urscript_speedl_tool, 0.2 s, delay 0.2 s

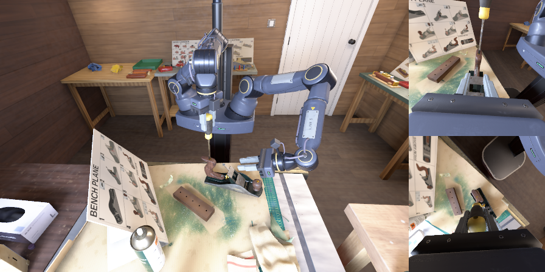R -4 378 578, 0 100 -1, 72 1 69, 32. L 123 533 526, -87 37 31, 34 0 94, 30. Base. Camera 670, -3 59 80, 100 5 0

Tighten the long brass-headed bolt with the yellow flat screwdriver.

speedl(in_tool([0.001, 0.002, -0.001, 0.01, 0.03, -1.86]), a=5) # right
rq_move(254) # right
speedl(in_tool([0.000, 0.000, 0.000, 0.00, 0.00, 0.00]), a=5) # left
rq_move(185) # left
set_base([0.000, 0.000, 0.00])
